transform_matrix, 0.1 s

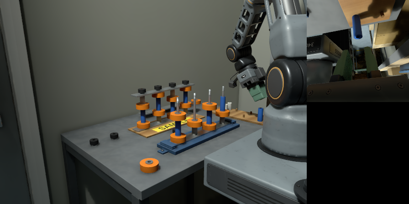R 266 -238 965, -54 1 -84, -1 -100 -1, 27. Base. Camera -170 634 1182, 75 -62 -25, -64 -77 -3
matrix: 0.843 -0.006 -0.537 0.266 -0.001 -1.000 0.008 -0.238 -0.537 -0.006 -0.843 0.965; gripper: 0.027
base: 0.000 0.000 0.000

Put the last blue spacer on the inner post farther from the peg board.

matrix: 0.844 -0.004 -0.536 0.265 -0.002 -1.000 0.004 -0.241 -0.536 -0.002 -0.844 0.963
